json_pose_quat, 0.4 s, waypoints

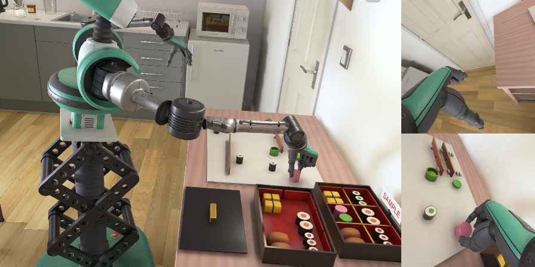R 632 -425 45, 0 0 -100, 90 43 0, 19, tips 15 22 125, 15 68 126, 7 44 73, -10 40 65, -21 39 59. L 423 339 211, 0 0 -100, -98 -18 0, 96, tips 15 12 123, 21 -106 124, 4 -106 125, -13 -107 122, -28 -104 102. Base. Camera -73 -1354 689, 32 85 -43, 95 -32 7
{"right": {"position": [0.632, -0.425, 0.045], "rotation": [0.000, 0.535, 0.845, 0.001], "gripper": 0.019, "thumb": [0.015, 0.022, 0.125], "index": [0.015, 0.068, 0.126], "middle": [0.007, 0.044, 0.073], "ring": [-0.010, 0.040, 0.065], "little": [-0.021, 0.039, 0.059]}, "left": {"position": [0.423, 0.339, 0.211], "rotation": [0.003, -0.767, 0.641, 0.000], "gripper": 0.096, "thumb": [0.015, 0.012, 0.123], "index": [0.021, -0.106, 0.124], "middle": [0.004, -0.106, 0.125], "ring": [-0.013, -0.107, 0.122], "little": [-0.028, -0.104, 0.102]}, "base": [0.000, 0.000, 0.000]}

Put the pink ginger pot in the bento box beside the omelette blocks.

{"right": {"position": [0.632, -0.425, 0.059], "gripper": 0.004, "thumb": [0.016, 0.034, 0.123], "index": [0.016, 0.058, 0.124], "middle": [0.007, 0.044, 0.068], "ring": [-0.010, 0.040, 0.061], "little": [-0.020, 0.040, 0.055]}, "left": {"rotation": [0.002, -0.766, 0.643, -0.002]}}
